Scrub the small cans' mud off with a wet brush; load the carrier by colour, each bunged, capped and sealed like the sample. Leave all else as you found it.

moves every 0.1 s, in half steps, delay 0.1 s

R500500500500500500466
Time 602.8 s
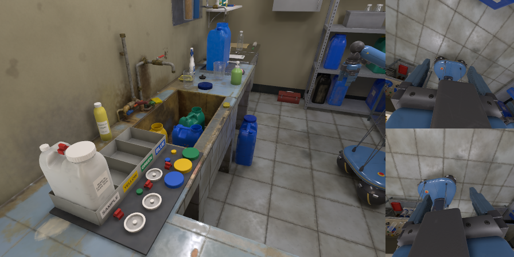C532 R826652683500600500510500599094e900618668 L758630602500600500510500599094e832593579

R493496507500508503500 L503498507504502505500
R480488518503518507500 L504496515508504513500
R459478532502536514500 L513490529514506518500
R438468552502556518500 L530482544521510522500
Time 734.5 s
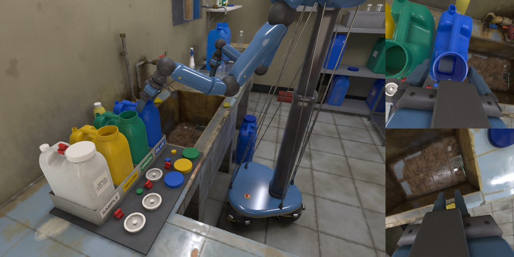C532 R533629632481598506548504587025e616605611 L444607473449583520536500593094e544589487

R437528403500488490500 L503486500
R436526404500488493500 L504472498
R436526407502490497500 L507452497
R441524414504492498500 L510440497
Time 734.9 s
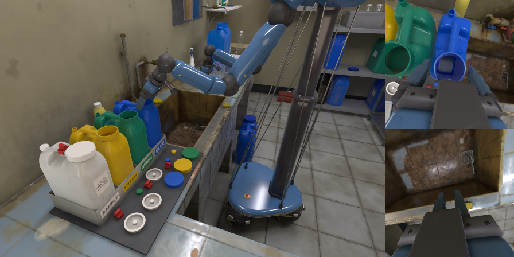C532 R519635611488599505540500592025e603602607 L445603473449583520536500593094e543588486

R458518435501494498500 L507448497
R472510460500496500500 L504462498
R487504483 L504480501
R498500496
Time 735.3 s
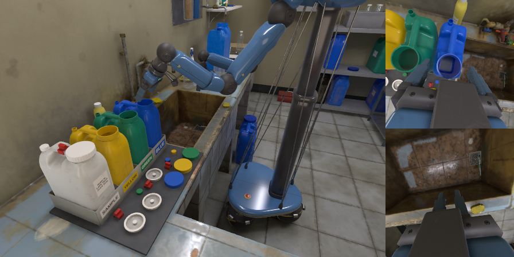C532 R510639598489599507537498593025e595598602 L446593472449583520536500593094e540586485

hold
hold
hold
hold
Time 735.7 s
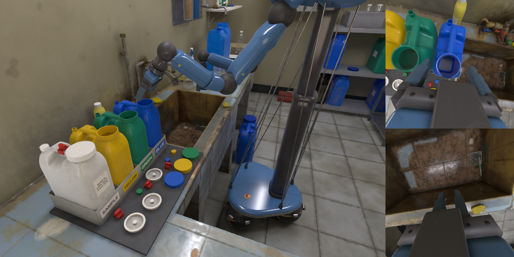C532 R510639598489599506537498593025e595598602 L446592473449583520536500593094e540586485

R497500500 L498500499
hold
hold
hold
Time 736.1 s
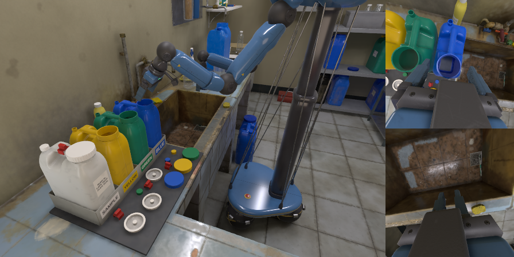C532 R510639598489599506537498593025e594598602 L446593472449583520536499593094e540585484

hold
hold
hold
B500503500
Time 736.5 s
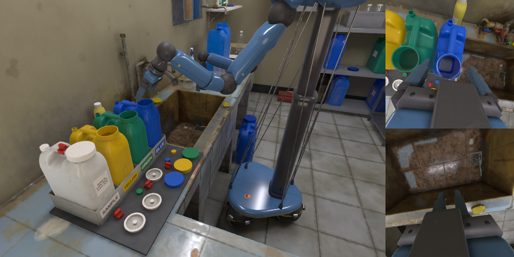C532 R510639598489599506537498593025e594598602 L446593472449583520536500593094e540585484

B499506500
B498510500
B497514500
B497519500
